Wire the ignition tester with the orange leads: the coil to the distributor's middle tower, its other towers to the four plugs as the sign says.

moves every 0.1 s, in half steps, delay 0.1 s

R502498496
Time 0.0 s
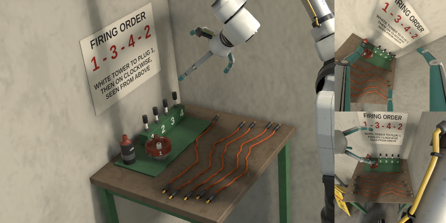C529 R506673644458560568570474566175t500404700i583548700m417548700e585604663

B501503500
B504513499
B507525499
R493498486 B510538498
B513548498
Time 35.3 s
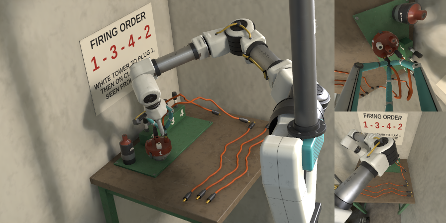C529 R467747669509583555490446583010t500484699i510501698m491501699e542661653

hold
hold
R502506498t500509497i478489490m522491490
R504510496500500502500t500510497i477488489m523490489
R504516496
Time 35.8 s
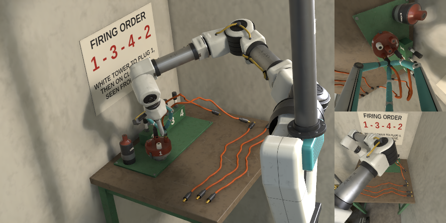C529 R466747669509583555490446583010t500485698i510501698m491501699e542661653

R504522494500500502500i478489490m522491490
R502526496
R502530494t500508498
R502532496
R502534496t500510496i480491492m522491491
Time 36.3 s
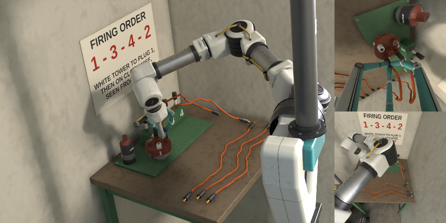C529 R466750668508583556491445583008t500488698i509503698m490503699e542662653

hold
hold
hold
hold
hold
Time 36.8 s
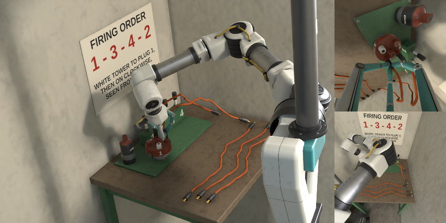C529 R466751668508582556491445583008t500492696i507507697m489506699e541663653

hold
hold
R502512504
R502506506
R502500506
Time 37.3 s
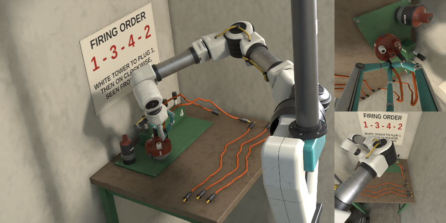C529 R466751668508582556491445583007t500492696i507507697m489505699e541663653

R502496506t500504499i486490495m518491494
R504496504t500503499i495498498m506498498
Rt500502499i500502500m499502500
R502498502t500501499i500503500m499503500
R502498502t500500499i501503500m498503500
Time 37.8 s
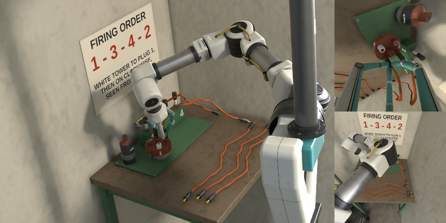C529 R466751669508583555490446583010t500489697i509505698m488503699e542662653

Rt500500499i501503500m498503500
Rt500495500i507505500m494505500
Rt500490502i509504501m493505500
Rt500487503i508503501
Rt500491503i505501501m498502500
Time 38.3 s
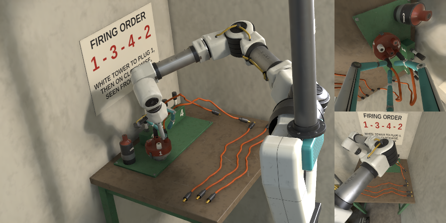C529 R467751669508583555490446583028t500480697i516511698m481510699e542662653

Rt500499502
hold
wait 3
R500494494
R499488490
R499476482498500502500
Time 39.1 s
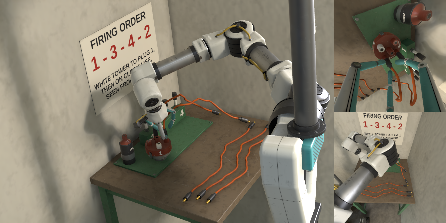C529 R467751669508583555490446583033t500477700i519512699m480511699e542662653

R499466472496502504500
R502456460492502506500e512478499
R503452450488504509500e520482503
R511456441481506513500e534488508
R517464437473508517500
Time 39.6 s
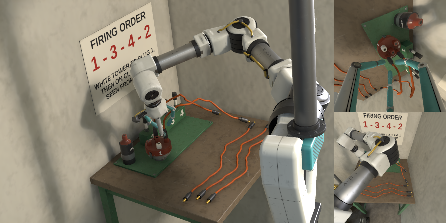C529 R466743662505586551494449586033t500477700i519512699m480511699e544659653

R523474437467510522500
R527484439463512522500
R529492438461514524500
R531496438459514522500
R531498438457514522500
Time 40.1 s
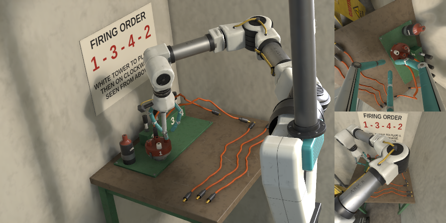C529 R470740648494596529507472596033t500477700i519512699m480511699e556661656

R531498438457514520500
R531504442457514520500
R529512444457514518500
R527522451455514518500
R526530457455514516500
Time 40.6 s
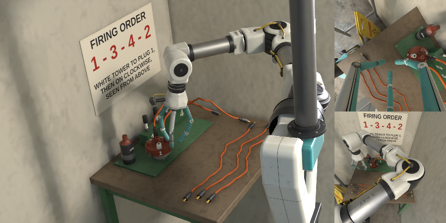C529 R475742634481598500519504598033t500477700i519512699m480511699e573668659

R526536461455514514500
R526542463455512514500
R524544463455512512500
R524546463453512512500
R524546463452512510500
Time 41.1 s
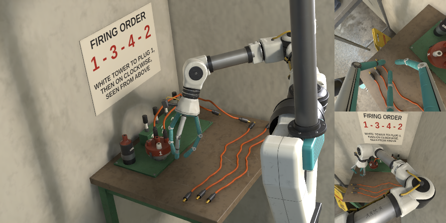C529 R480750624470591471526537589033t500477700i519512699m480511699e588677659

R524548465452512508500
R522550467452510508500
R520554469454510506500
R517560475456508506500
R513564481458508504500
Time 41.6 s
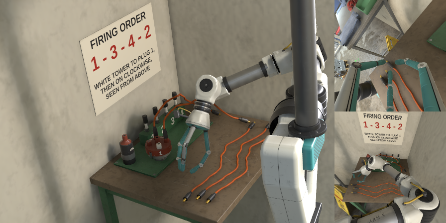C529 R483759616462576447529564571033t500477700i520512699m480511699e598683657

R509564489464506504500e494520500
R506558494470506504500e484518503
R504546496480504503500
R504532498486504501500
hold
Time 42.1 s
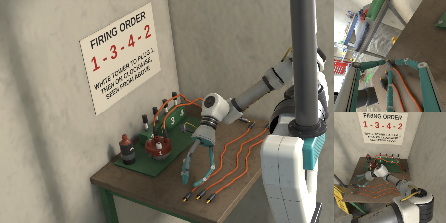C529 R485770613458560432530580552033t500477700i520512699m480511699e596688657

hold
R500498496
R500498496
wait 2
R501500490
R503506484
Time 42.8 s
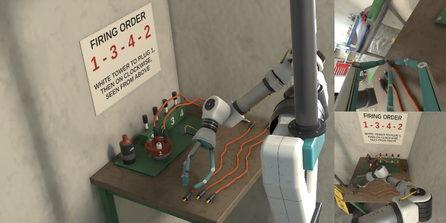C529 R485772613457557430530582549033t500477700i519512699m480511699e596688657

R503514474
R504524470
R503530472
R503532480
R501528488m499502501
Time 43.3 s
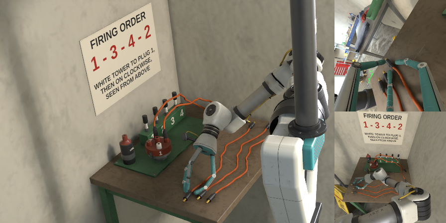C529 R485777609457557430530582549031t500477700i520512699m481508698e595690657

R501524490t500504500i499501501m501504502
Rt500506500i497502502m503504502
R499516488500500502500t500506500i496504502m504506502
Rt500506500i495504502m505506502
Rt500506499i494505501m505505501
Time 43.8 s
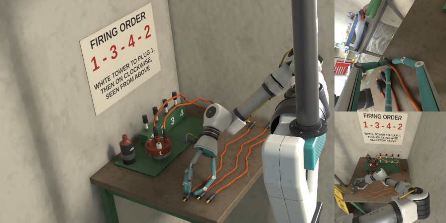C529 R486779609458558430531582549022t500482700i518502698m484501698e593690658

Rt500501499i494504501m506505501
Ri494504501m506504501
Ri495503501m505503501
Rt500499500i499506501m500505501
Rt500504499i494503499m506502499
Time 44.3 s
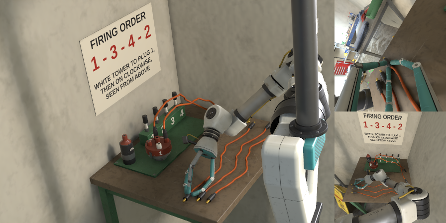C529 R486779608457557430530582549013t500483699i512500699m490500699e593691657

Rt500509498i488500497m511499497
Rt500510497i487499496m512499496
Rt500510497i486499496m513498496
Rt500511497i486498495m514498495
hold
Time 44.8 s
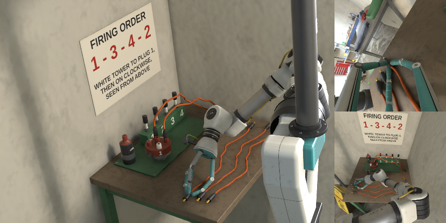C529 R485779608457557430529582549011t500484698i510500698m491500698e593691657

hold
hold
hold
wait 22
R502502496504500498500
R502496496506500496500
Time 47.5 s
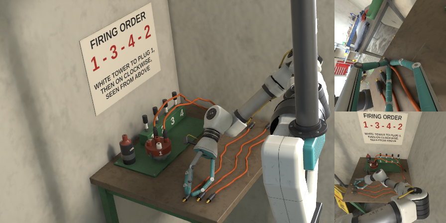C529 R485779608457557430529582548011t500484698i510500698m492500698e593691657

R500484496512500491500
R500472498515500489500
R498456500523500485500
R498444504529500480500m513495495
R496436508535500476500
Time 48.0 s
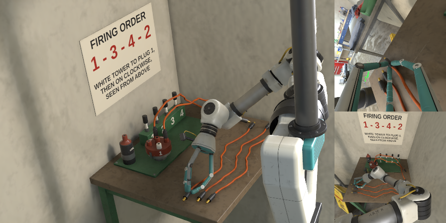C529 R485775608461566436535575556009t500487698i511503699m492503699e594688657

R497438514539500474500
R495438516541500472500e462460508
R495440518543500472500e450458509
R491438522543500472500e440452509
R487440529543502472500
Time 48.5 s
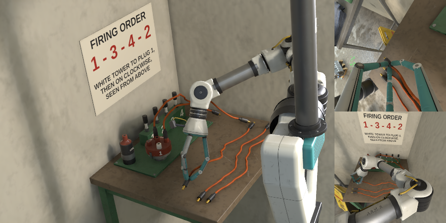C529 R485765612474585455545552572009t500487698i510503699m491503699e589681659

R480438537543502472500
R474438543543502474500
R467436552543500474500
R465434556543500474500
R461434560543500474500e399434481
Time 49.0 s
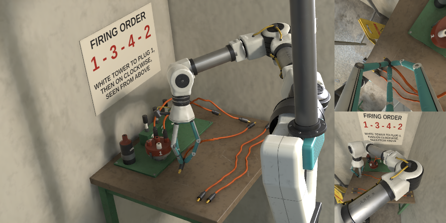C529 R482753624494599486553515583009t500487698i511503699m491503699e573670660

R461436560543502474500
R459440562543502474500
R459444562543500474500
R455454566541500476500
R452464571539500478500
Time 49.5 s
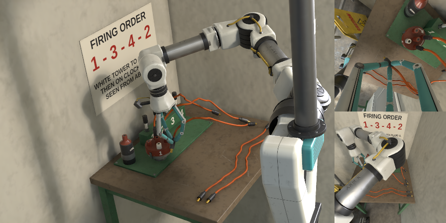C529 R475740640513598515553480582009t500487698i510503699m491503699e551657655

R450480575535500478500
R448490577533500480500
R448498577531500482500
R452504573529500484500i486493495m515495494
R457510562525500487500
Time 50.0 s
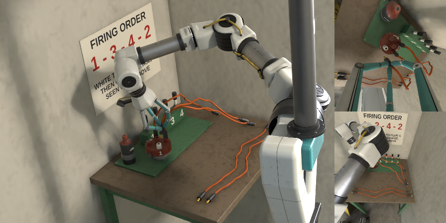C529 R465737658527589537549454574009t500488698i510504699m491503699e532652646

R467516550521500489500
R478520533
R489520517510500497500
R496516508e484508493
R500510500
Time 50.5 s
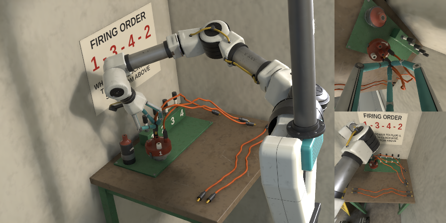C529 R459740667533582547546443568009t500488698i511504699m491503699e521655641

R500504498
hold
hold
hold
R498500494504500492500
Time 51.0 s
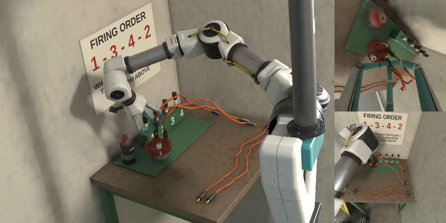C529 R459742668533582547546442568009t500488698i511504699m491503699e521655640

R496504492507500486500
R491506490509500482500
R491506490509498482500
R496502492507500486500
hold
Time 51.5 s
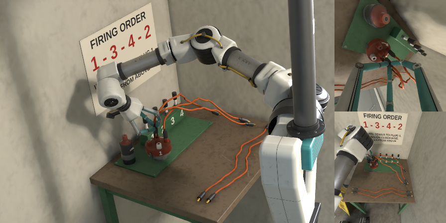C529 R458743667540577551540436565009t500488698i511504699m491503699e514657636

hold
hold
hold
hold
hold
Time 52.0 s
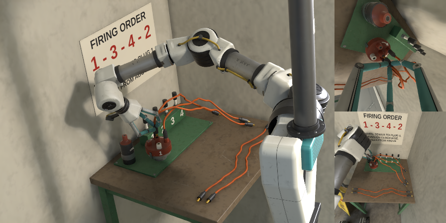C529 R458743667542574552538433564009t500488698i511504699m491503699e512658634

R502498498
R502502498
R500506498
R500508498
R500508498
R502508498
R502506498t500506498i486492494m516496494
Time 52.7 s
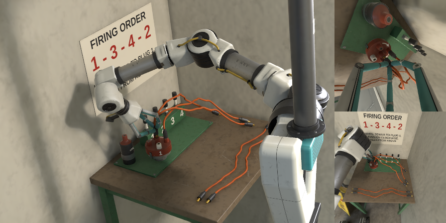C529 R458744667542574552538433564009t500488698i511504699m491503699e511659635

R502504496
hold
R502502498
hold
hold
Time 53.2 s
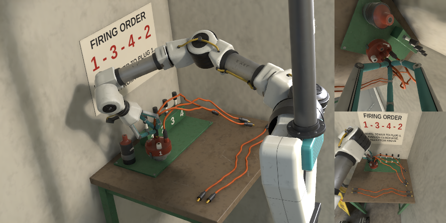C529 R458745667542574552538433564009t500488697i511504699m492504699e511660634

hold
Rt500504499m515494494
R502502498t500508498i480489491m520491491
R502506498t500510497i478488490m521490490
R502512498
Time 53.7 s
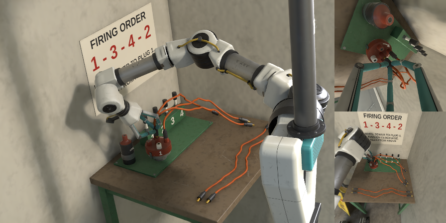C529 R458745667542574552538433564009t500488697i511504699m492504699e511660634

R500520496m522490490
R500526496
R500530496i478488490
R500530494t500506499i479487491m521489490
R500530496
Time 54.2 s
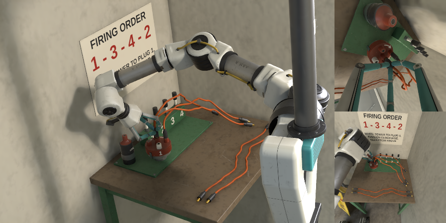C529 R458748667542574552538433564007t500492696i510506699m492506699e510661634

R500530496t500507497i479487491m520486490
Rm520487491
hold
R502518500
hold
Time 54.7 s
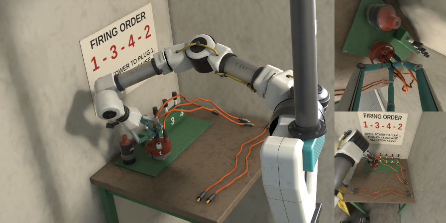C529 R457750666543574553538433563008t500495695i510509699m491509699e509663633

hold
hold
hold
R504510502
R506504502
R506498504
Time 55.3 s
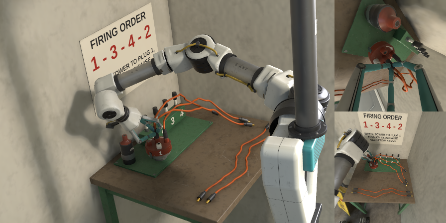C529 R457750666543573553538432563008t500496695i509509699m491509699e509663633

R506494504t500504499i485489494m516489494
Rt500502499i495498498m506497498
Rt500502499i500503500m500503500
Rt500502499i501504500m499503500
Rt500501499i501503500m498503500
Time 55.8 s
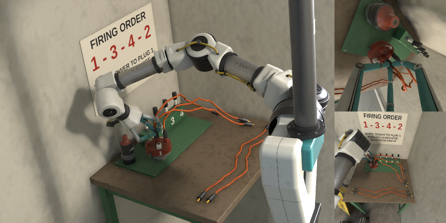C529 R458749667543574552538433564009t500492696i510507699m490506699e510662634

Rt500499499i502502500m498502500
Rt500494500i505503500m494504500
Rt500487503i507503501m492503500
Rt500484504i507502500
Ri504500500
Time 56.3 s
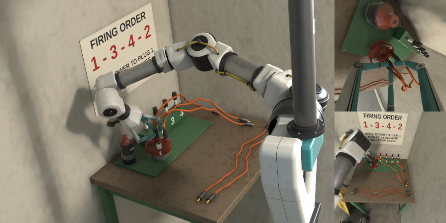C529 R458749667543574552538433564023t500486696i516512699m484512699e510662634

Rt500497501i502499500
hold
hold
R500492494
R498488492
R493476484502502502500
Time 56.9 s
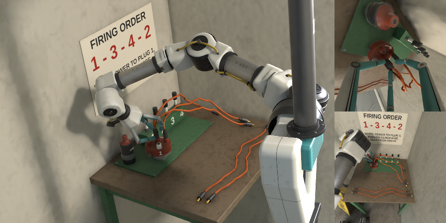C529 R458749667543574552538433564034t500476699i520512699m480512699e510662634

R489464479502504504500
R489450473504510508500
R492442470507516510500
R505438472509524516500
R517436475511528517500
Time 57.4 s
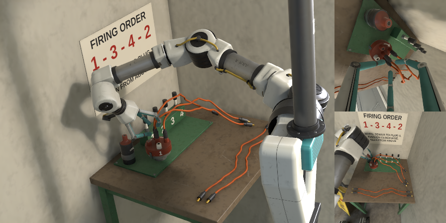C529 R456741663542575551545433560034t500476699i520512699m480512699e510658633

R531438480513534521500
R543442486515536521500
R550446489515540523500
R552446491515540523500
R554448493515540523500
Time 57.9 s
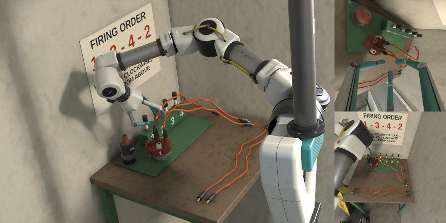C529 R462730660543576549565437542034t500476699i520512699m480512699e517651636

R554450493515540521500
R552456497515540521500
R550464501515540521500i501500500m499500500e545480520
R548474508515542521500
R547484514517542521500i501501500
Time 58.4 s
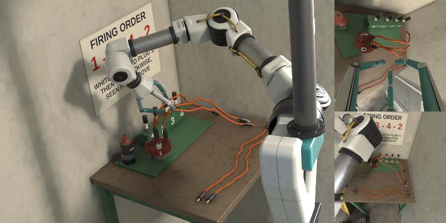C529 R474720659543578544584447510034t500476699i520512699m480512699e528645641

R545492518517540519500
R543498522517540519500
R543500524517540519500
R543500524517542521500t500499500i501500500m499500500
R545502524517540519500
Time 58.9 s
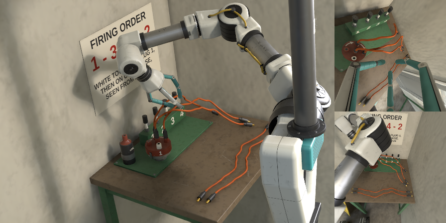C529 R483719664544580541590461479035t500476699i521512699m479512699e537644646

R543502524517540519500t500498500m499501500
R543502524517540519500
R543500524517542519500i501501500m499501500
R543500524517542519500m499500500
R543500524517542517500
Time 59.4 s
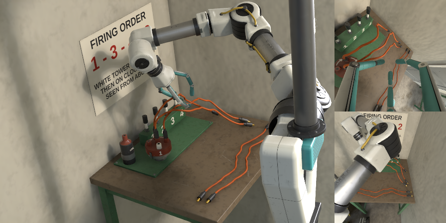C529 R492720669544581538583478449039t500474699i522513699m478513699e546646650

R543500524517542517500
R543500524517542517500t500499500i501500500m499500500e543506512
R545500524517542517500
R545500524517542517500m499501500
R543500524517542515500
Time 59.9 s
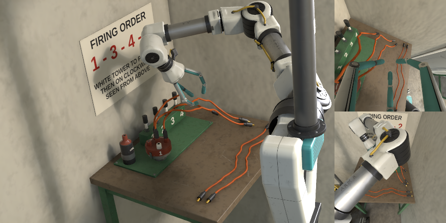C529 R501721674545583534565496424041t500473699i523513699m477513699e556647653

R543502524519542515500
R543502524519542515500
R543502524519542515500t500499500i501501500m499500500
R543502524517542515500
R543504524517542515500t500498500i501501500m499501500
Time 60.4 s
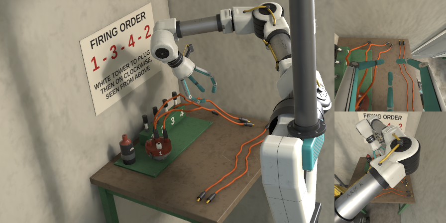C529 R510722680545584531539513409042t500473699i524514699m476514699e565650655

R543508524517542515500
R543512522519542513500i501501500m499501500
R541520522519542513500
R541526522519542513500t500499500i501501500m499500500
R539530522519542513500m499500500e534520504
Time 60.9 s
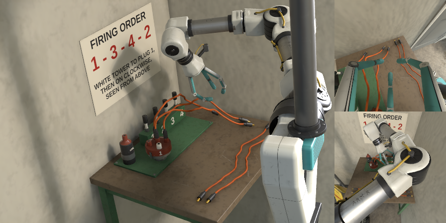C529 R519725685545585528508527404045t500471699i525515699m475515700e574654657

R539532522519544513500t500499500i501500500
R539532522519544513500i501500500m499501500
R539534522519544513500t500499500m499501500
R539534522519542513500i501501500
R539534522519542511500t500498500i501501500m499501500
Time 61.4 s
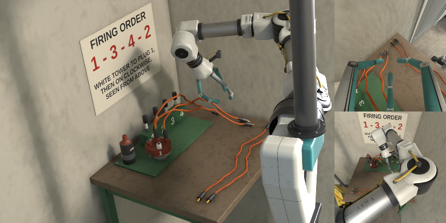C529 R527733690546585525475539411048t500470699i526515699m474515700e581659657

R539532522519542511500i501501500
R539534522519544511500i501501500m499501500
R539534522519544511500m499500500
R539534520519542511500t500499500i501500500m499500500
R539534520519542511500i501500500m499500500
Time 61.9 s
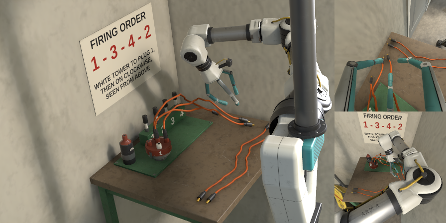C529 R534740695546586522449546428051t500468699i527516699m473516700e587665658

R539538520517542511500
R535544518516540509500
R533552516514536507500
R527562513514530507500e514530501
R522566509512526507500e508532504
